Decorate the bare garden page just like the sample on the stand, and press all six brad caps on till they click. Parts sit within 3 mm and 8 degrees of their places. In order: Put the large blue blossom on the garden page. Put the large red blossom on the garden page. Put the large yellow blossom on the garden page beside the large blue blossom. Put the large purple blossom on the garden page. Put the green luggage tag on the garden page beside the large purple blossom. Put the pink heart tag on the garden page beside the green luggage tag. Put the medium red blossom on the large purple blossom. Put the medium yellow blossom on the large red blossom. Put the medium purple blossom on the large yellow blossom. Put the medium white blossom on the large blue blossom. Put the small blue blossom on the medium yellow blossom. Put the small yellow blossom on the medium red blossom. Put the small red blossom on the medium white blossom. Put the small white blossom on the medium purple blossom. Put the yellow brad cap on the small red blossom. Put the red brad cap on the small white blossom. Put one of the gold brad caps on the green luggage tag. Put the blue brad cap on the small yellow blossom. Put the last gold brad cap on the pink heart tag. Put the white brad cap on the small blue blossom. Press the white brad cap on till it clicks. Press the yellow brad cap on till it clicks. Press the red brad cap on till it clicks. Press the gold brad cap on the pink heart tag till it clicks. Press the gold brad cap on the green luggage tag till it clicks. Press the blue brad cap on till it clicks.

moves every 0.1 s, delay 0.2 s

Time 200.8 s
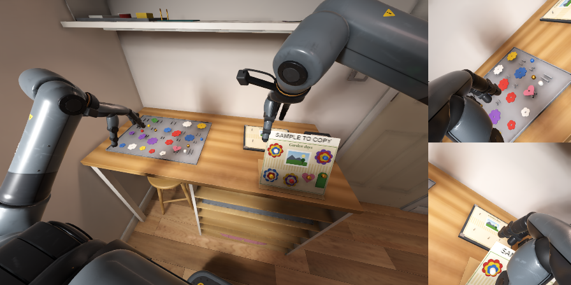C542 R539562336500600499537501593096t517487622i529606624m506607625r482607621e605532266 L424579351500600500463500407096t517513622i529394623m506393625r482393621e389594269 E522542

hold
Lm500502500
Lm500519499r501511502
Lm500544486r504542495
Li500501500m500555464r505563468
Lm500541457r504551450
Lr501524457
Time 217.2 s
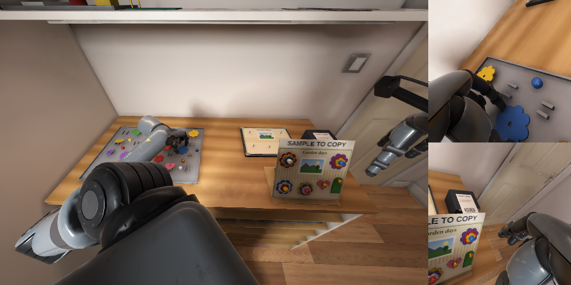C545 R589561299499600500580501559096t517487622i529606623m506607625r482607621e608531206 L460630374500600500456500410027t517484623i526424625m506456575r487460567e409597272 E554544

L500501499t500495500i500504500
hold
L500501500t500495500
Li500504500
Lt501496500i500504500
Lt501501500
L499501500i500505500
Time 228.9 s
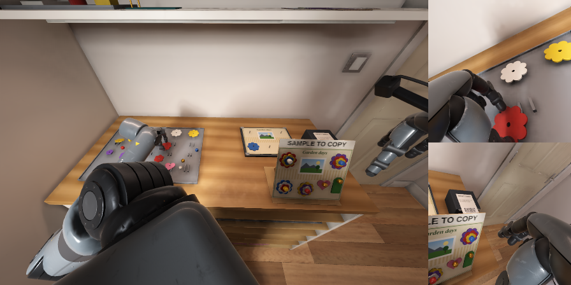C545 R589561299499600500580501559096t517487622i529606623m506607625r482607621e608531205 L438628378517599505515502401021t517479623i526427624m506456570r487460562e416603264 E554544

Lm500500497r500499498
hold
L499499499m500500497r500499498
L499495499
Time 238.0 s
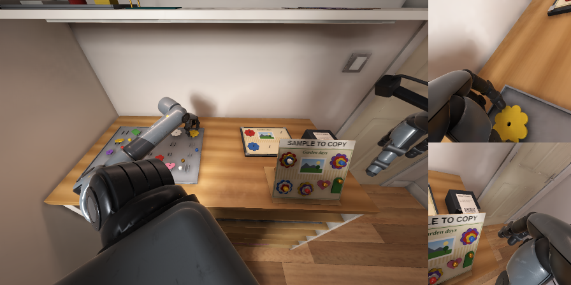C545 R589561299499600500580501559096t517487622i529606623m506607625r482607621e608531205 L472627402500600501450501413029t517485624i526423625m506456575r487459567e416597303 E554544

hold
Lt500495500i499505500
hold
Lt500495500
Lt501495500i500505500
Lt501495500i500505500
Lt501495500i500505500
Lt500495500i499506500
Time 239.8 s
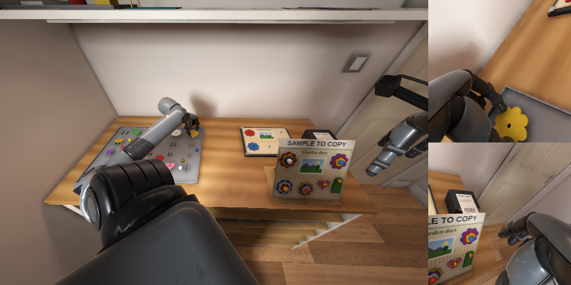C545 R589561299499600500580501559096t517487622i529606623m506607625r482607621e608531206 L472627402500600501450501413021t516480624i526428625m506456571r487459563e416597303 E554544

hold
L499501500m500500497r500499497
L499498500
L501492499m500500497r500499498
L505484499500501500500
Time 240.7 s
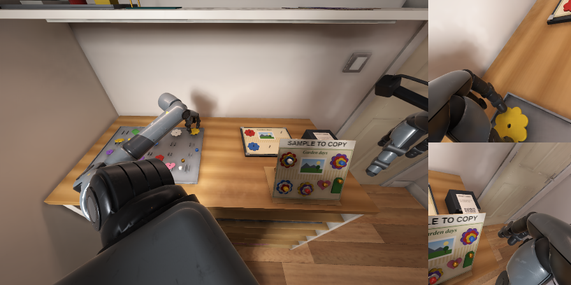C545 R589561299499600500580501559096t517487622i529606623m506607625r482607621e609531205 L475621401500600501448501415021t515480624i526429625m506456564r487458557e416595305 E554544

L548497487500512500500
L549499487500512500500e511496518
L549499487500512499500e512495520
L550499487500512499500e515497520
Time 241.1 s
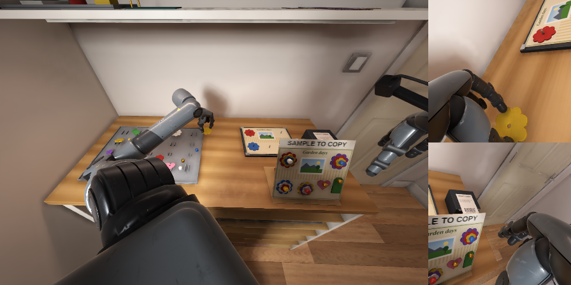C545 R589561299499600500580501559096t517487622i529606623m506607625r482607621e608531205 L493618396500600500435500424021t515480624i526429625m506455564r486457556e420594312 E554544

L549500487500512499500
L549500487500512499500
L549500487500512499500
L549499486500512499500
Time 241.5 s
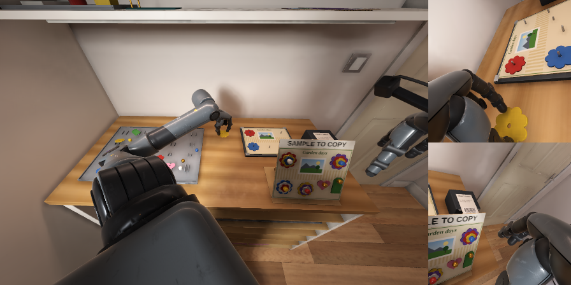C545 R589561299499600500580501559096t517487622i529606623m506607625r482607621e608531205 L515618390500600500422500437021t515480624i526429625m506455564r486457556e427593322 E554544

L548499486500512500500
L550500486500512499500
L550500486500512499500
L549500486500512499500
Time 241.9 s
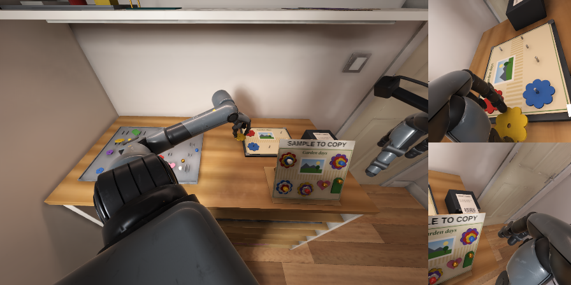C545 R589561299499600500580501559096t517487622i529606623m506607625r482607621e608531205 L536618384499600500412499452021t515480624i526429625m506455564r486457556e438592331 E554544

L547501486500512499500
L545503487500512499500
L538505489500509499500
L527508492500506499500
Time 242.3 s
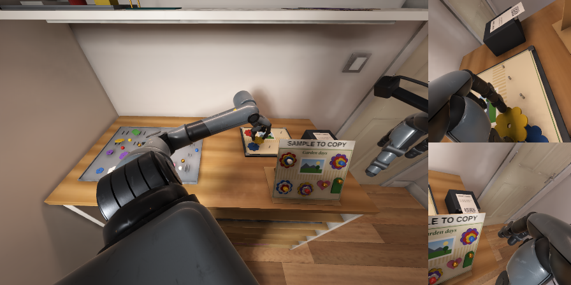C545 R589561299499600500580501559096t517487622i529606623m506607625r482607621e608531205 L557618379499600500405499469021t515480624i526429625m506455564r486457556e454592338 E554544

L515508495500504499500
L506504498
L501501499
hold
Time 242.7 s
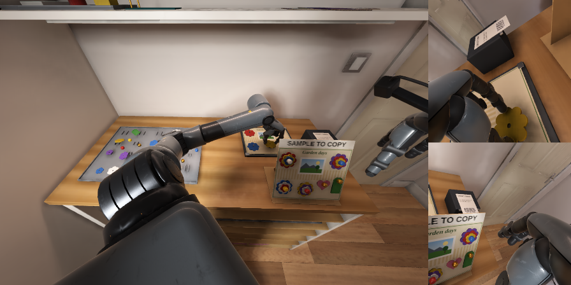C545 R589561299499600500580501559096t517487622i529606623m506607625r482607621e608531205 L569621375500600500402500479021t515480624i526429625m506455564r486457556e464593340 E554544

hold
L499501500504498499500
L498503499508497499500
L498504499
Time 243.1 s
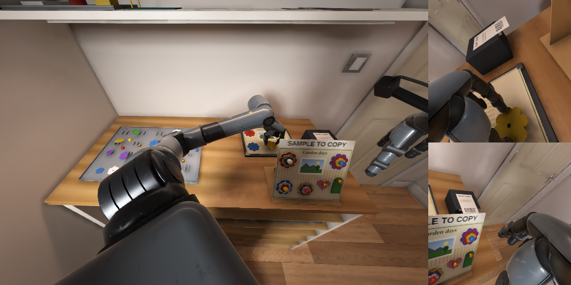C545 R589561299499600500580501559096t517487622i529606623m506607625r482607621e608531205 L570621375500600500402500479021t515480624i526429625m506455564r486457556e464594340 E554544

L499503500502499500500
L500504500
L500504500
hold
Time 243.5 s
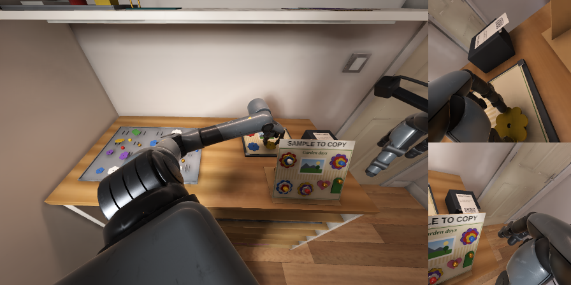C545 R589561299499600500580501559096t517487622i529606623m506607625r482607621e609531205 L569623375501600507403503476021t515480624i526429625m506455564r486457556e462595339 E554544

hold
L500500500
hold
L500501500
L500503500
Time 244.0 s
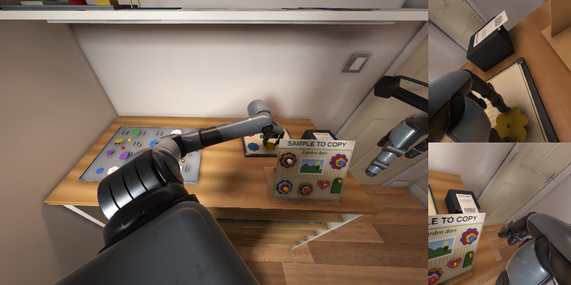C545 R589561299499600500580501559096t517487622i529606623m506607625r482607621e608531205 L569624375501600507403503476021t515480624i526429626m506455564r486457556e462595338 E554544

L500506500
L500507500
L500506500
hold
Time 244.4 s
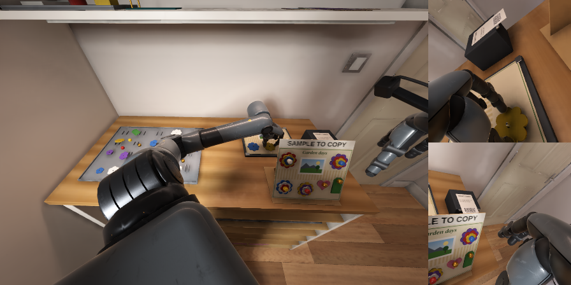C545 R589561299499600500580501559096t517487622i529606623m506607625r482607621e608531205 L569626375501600507403502476021t515480624i526429626m506455564r486457556e462596338 E554544

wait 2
Lt502492499i499508498r500500501
Lt502497500i500503499m500501505r500502504
Lt501502500i500497499m500502508r500502508
Lt501504500i500495500m500500507r500500507
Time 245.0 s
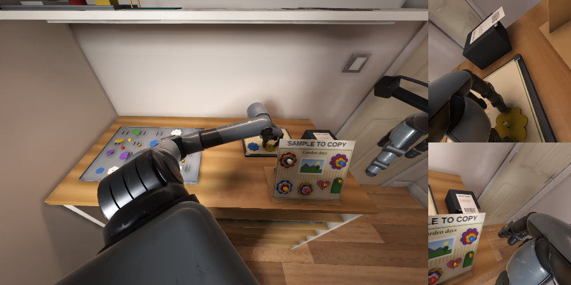C545 R589561299499600500580501559096t517487622i529606623m506607625r482607621e608531205 L569627375501600507403503476021t516480624i526429625m506455564r486457557e462596338 E554544

L500500499i501495500m500500506r500500506
Lt500504500m500500504r500501503
Lt500502500i500499500m500500503
hold
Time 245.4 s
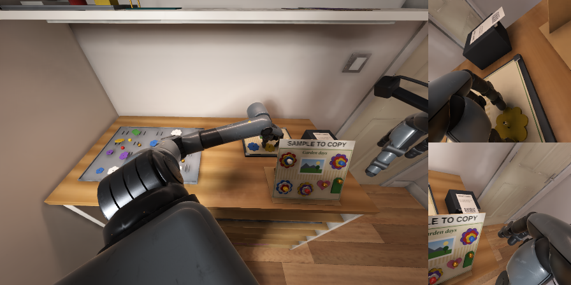C545 R589561299499600500580501559096t517487622i529606623m506607625r482607621e608531205 L569627375501600507403503476026t517483624i526424625m506456573r487459565e462596338 E554544

L500499500t501501500
L500496500
L495491502500499500500t501500500
L488486504500497500500t500499500
L476486508500494500500
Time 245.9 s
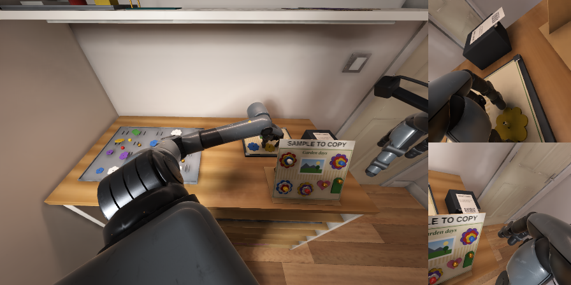C545 R589561299499600500580501559096t517487622i529606623m506607625r482607621e608531205 L569626375501600507403502476028t517484624i526424625m506456575r487460566e462596338 E554544

L461490513499490499500
L452495516499487499500
L449498518499486500500
L448500518499486500500
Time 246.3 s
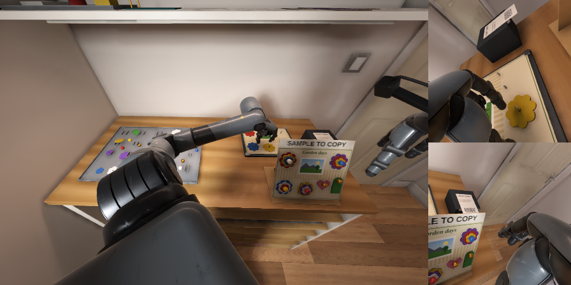C545 R589561299499600500580501559096t517487622i529606623m506607625r482607621e608531205 L559621378501600507405503468027t517484624i526424625m506456575r487460566e453594337 E554544

L448501517500485500500
L448501518500485501500
L447500518499485501500
L447500516499486500500
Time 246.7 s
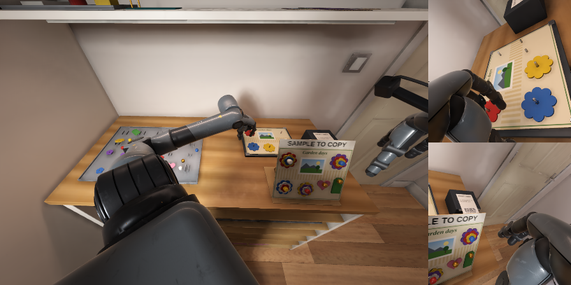C545 R589561299499600500580501559096t517487622i529606623m506607625r482607621e608531205 L537620386501600506415504448027t517484624i526424625m506456575r487460566e437592330 E554544

L447501515499486500500
L447501513499485501500
L446500509500485501500
L445500504500485500500
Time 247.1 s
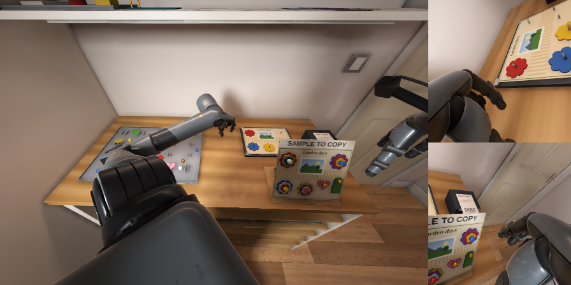C545 R589561299499600500580501559096t517487622i529606623m506607625r482607621e609531205 L514620393501600505428504431027t517484624i526424625m506456575r487460566e425592320 E554544

L446500500499486500500
L445500496499486501500
L445500492499485501500
L447501488499485500500
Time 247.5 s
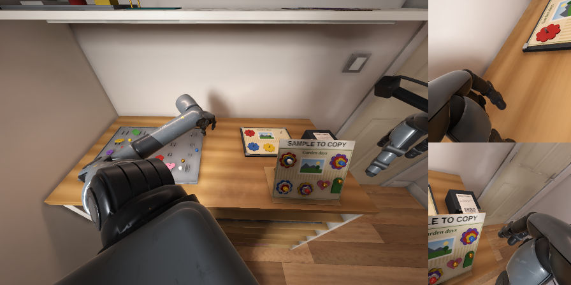C545 R589561299499600500580501559096t517487622i529606623m506607625r482607621e609531205 L490620395500600504445504417027t517484624i526424625m506456575r487460566e417593308 E554544

L448500484499486500500
L450500479499486501500
L451500475499485501500
L452500473499485500500
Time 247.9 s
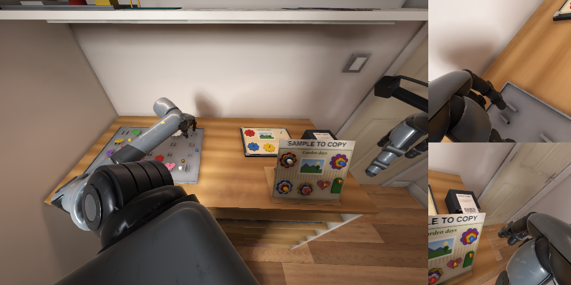C545 R589561299499600500580501559096t517487622i529606623m506607625r482607621e608531205 L467620391500600503464503407027t517484624i526424625m506456575r487460566e410594292 E554544

L454500471499486500500
L455500469499486500500e509511456
L455500469499486500500e520521459
L456501469499486500500e522518464
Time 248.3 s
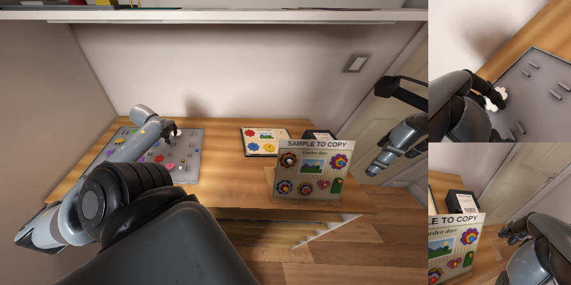C545 R589561299499600500580501559096t517487622i529606623m506607625r482607621e608531205 L446620379500600502485502401027t517484624i526424625m506456575r487460566e408594273 E554544

L456501469499485500500e516506465
L456501469499485500500
L457501470499486500500
L462503473499488500500
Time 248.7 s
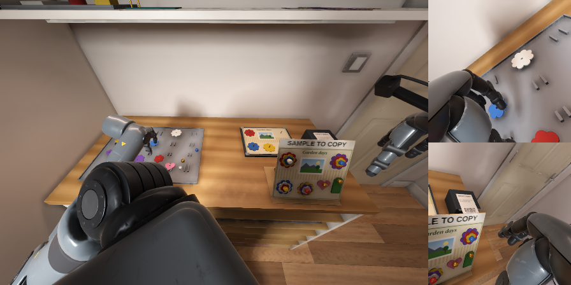C545 R589561299499600500580501559096t517487622i529606623m506607625r482607621e608531205 L426620366500600502508502400027t517484624i526424625m506456575r487460566e416600255 E554544

L470506480499491500500e510500483
L481506487499494500500e510505492
L492503494e506505498
hold
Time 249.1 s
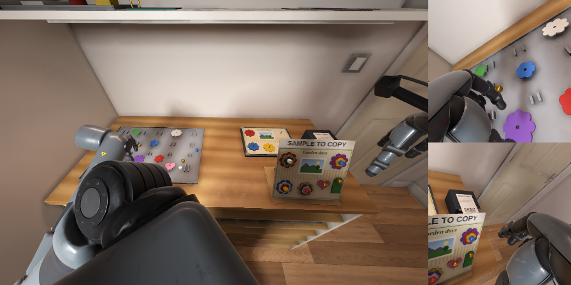C545 R589561299499600500580501559096t517487622i529606623m506607625r482607621e608531206 L410622355501600501525501403027t517484624i526424625m506456575r487460566e421599244 E554544

hold
L503503504500506501500
L505507507500513500500
L505509508500515500500
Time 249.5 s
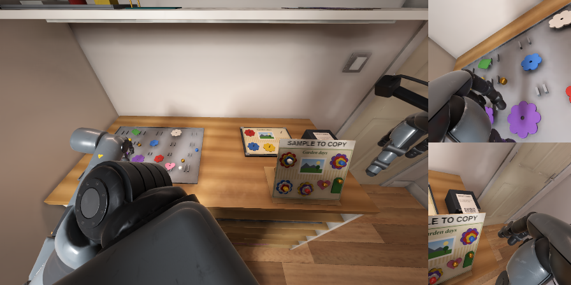C545 R589561299499600500580501559096t517487622i529606623m506607625r482607621e608531205 L407622353500600500528500404027t517484624i526424625m506456575r487460566e422600243 E554544

L505509508500515500500
L505509506500512500500
L504509504500509500500
L502509502500505500500
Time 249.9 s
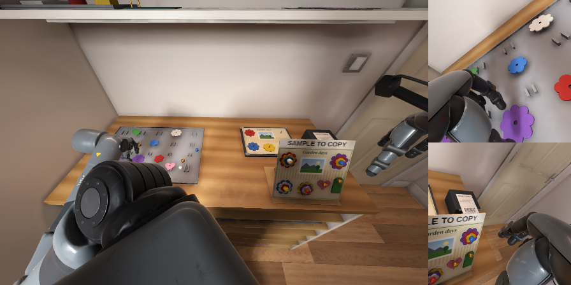C545 R589561299499600500580501559096t517487622i529606623m506607625r482607621e608531205 L410626356500600500507500400027t517484624i526424625m506456575r487460566e419599245 E554544

L500507501
L500504500
hold
hold
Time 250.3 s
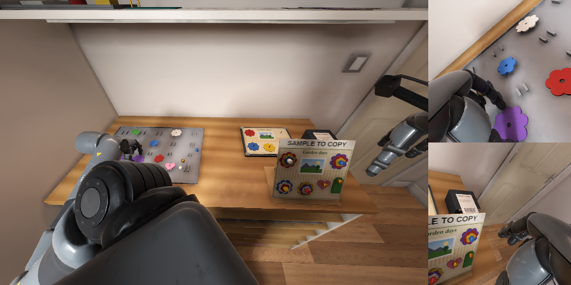C545 R589561299499600500580501559096t517487622i529606623m506607625r482607621e608531205 L411629358500600500499500400027t517484624i526424625m506456575r487460566e419598245 E554544

Lt500497500i500503500
Lt500495500i500505500
L500501500
Lt500495500i500506500
Lt500496500i500506500
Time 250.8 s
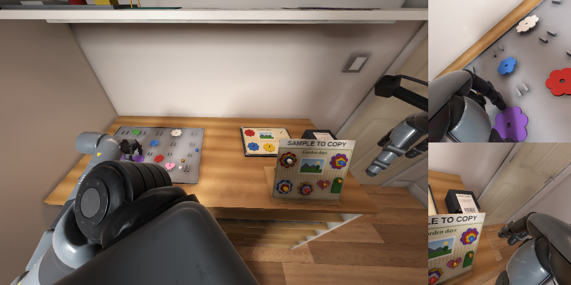C545 R589561299499600500580501559096t517487622i529606623m506607625r482607621e608531206 L411629358500600500499500400025t517482624i526425625m506456575r487460566e419599245 E554544

Lt500501500i500506500
Li499507500
Li499507500
Lt500496500i499505499
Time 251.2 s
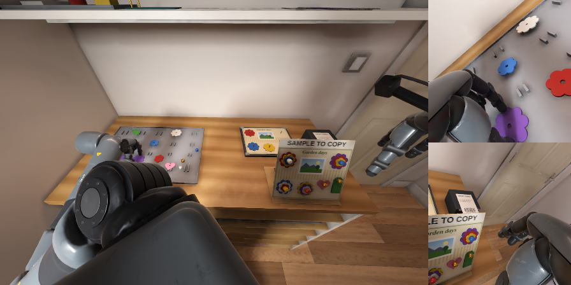C545 R589561299499600500580501559096t517487622i529606623m506607625r482607621e608531206 L411629358500600501499501400021t517481624i526429626m506456575r487460566e419598246 E554544

Lt500491499i499508498m500500497r500500498
Lt501490498i500509497r500500497
Lm500500497
Lm500500497r500500497
Lm500500497r500500497
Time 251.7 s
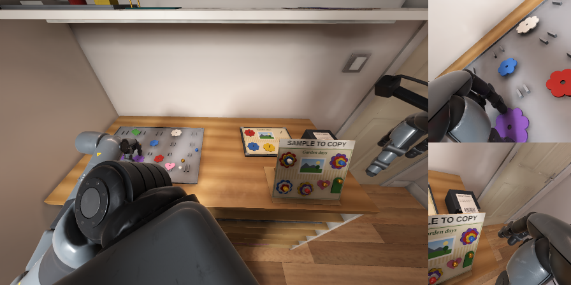C545 R589561299499600500580501559096t517487622i529606623m506607625r482607621e608531206 L411629358500600501499501400021t516481624i526430626m506456573r487460565e419599246 E554544

Lm500500497
Lm500500497r500500497
hold
L500499499m500500497r500499497
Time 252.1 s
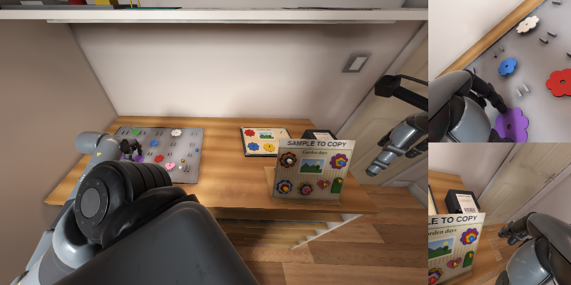C545 R589561299499600500580501559096t517487622i529606623m506607625r482607621e608531205 L411629358500600501499501400021t516481623i526430625m506456569r487460561e419599246 E554544

L500495499
L502487501m500500497
L507479504500501500500m500499498r500499499
L519476510500503500500
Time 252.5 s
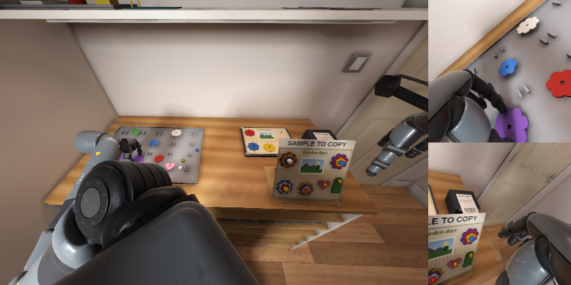C545 R589561299499600500580501559096t517487622i529606623m506607625r482607621e609531205 L411628358500600500499500400021t516481623i526430625m506456565r487459558e419598245 E554544

L531479516500504500500
L540487521500504500500e499513529
L546495524500504499500e506522535
L548499525500504499500e505518536
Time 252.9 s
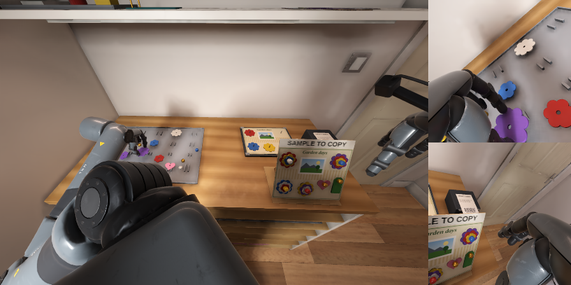C545 R589561299499600500580501559096t517487622i529606623m506607625r482607621e608531206 L421618363500600500494500400022t516481623i526430625m506455564r487458557e415597251 E554544

L548500524500504500500e502511536
L548500522500505500500
L549500521500505500500
L550500519500504500500
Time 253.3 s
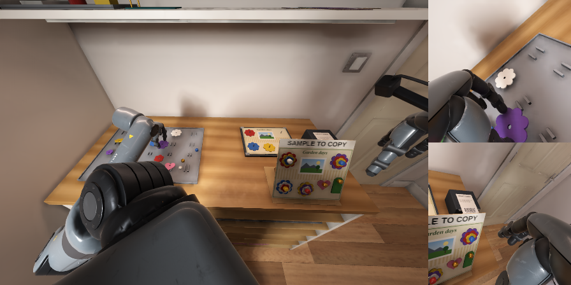C545 R589561299499600500580501559096t517487622i529606623m506607625r482607621e608531205 L442618373500600500488500401022t516481623i526430625m506455564r487458557e416604266 E554544

L551500518500504500500
L551500516500505500500
L551500515500505499500
L552500513500505499500
